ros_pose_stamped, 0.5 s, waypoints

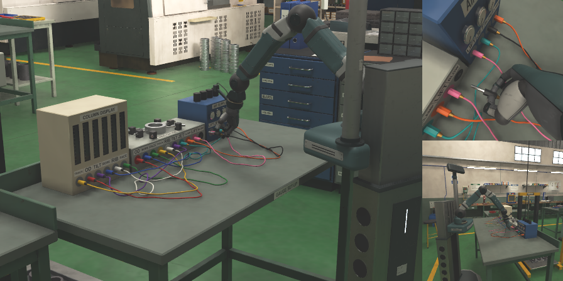R 587 233 55, 9 66 -74, 25 -74 -63, 0, tips 18 35 106, 19 56 107, 6 45 63. Base. Camera -1464 1603 767, 80 -52 -28, -55 -84 0
pose: {position: {x: 0.5866, y: 0.2327, z: 0.0546}, orientation: {x: -0.928, y: -0.102, z: -0.089, w: 0.348}}
gripper: {position: 0.0001}
thumb: {thumb_x: 0.0181, thumb_y: 0.0353, thumb_z: 0.1057}
index: {index_x: 0.0191, index_y: 0.0560, index_z: 0.1071}
middle: {middle_x: 0.0064, middle_y: 0.0449, middle_z: 0.0628}
base: {forward: 0.0000, left: 0.0000, turn_left: 0.000}

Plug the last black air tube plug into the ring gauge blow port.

pose: {position: {x: 0.6189, y: 0.2402, z: 0.0277}, orientation: {x: -0.929, y: -0.091, z: -0.088, w: 0.348}}
gripper: {position: 0.0000}
thumb: {thumb_x: 0.0206, thumb_y: 0.0569, thumb_z: 0.0917}
index: {index_x: 0.0231, index_y: 0.0355, index_z: 0.0931}
middle: {middle_x: 0.0065, middle_y: 0.0442, middle_z: 0.0623}
